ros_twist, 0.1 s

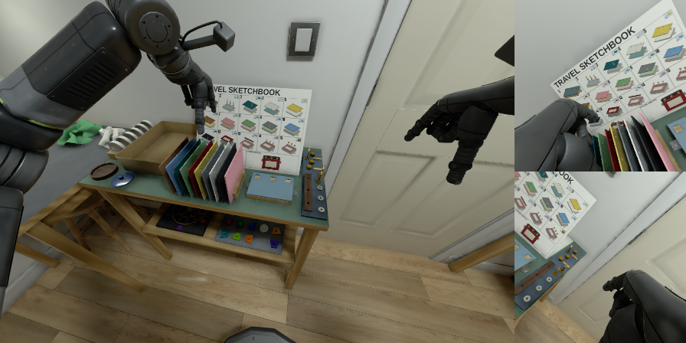R 435 -281 1072, 0 0 -100, 100 0 0, 72, tips 15 -12 123, 16 105 124, 6 43 74, -10 40 66, -21 39 60. L 574 161 1064, 0 0 -100, -100 0 0, 71, tips 15 12 123, 16 -104 124, 6 -44 79, -10 -40 76, -21 -38 75. Base. Head 4 33. Camera 171 5 1259, 73 6 -68, 7 -100 -1

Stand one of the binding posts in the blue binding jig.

right_twist: {linear: {x: 0.000, y: 0.000, z: 0.000}, angular: {x: 0.00, y: 0.00, z: 0.00}}
right_gripper: {position: 0.071}
right_thumb: {thumb_x: 0.000, thumb_y: 0.000, thumb_z: 0.000}
right_index: {index_x: 0.000, index_y: 0.000, index_z: 0.000}
right_middle: {middle_x: 0.000, middle_y: 0.000, middle_z: 0.000}
right_ring: {ring_x: 0.000, ring_y: 0.000, ring_z: 0.000}
right_little: {little_x: 0.000, little_y: 0.000, little_z: 0.000}
left_twist: {linear: {x: 0.000, y: 0.000, z: 0.000}, angular: {x: 0.00, y: 0.00, z: 0.00}}
left_gripper: {position: 0.071}
left_thumb: {thumb_x: 0.000, thumb_y: 0.000, thumb_z: 0.000}
left_index: {index_x: 0.000, index_y: 0.000, index_z: 0.000}
left_middle: {middle_x: 0.000, middle_y: 0.000, middle_z: 0.000}
left_ring: {ring_x: 0.000, ring_y: 0.000, ring_z: 0.000}
left_little: {little_x: -0.006, little_y: 0.008, little_z: 0.027}
cmd_vel: {linear: {x: 0.000, y: 0.000}, angular: {z: 0.00}}
head: {pan: 0.00, tilt: 0.00}
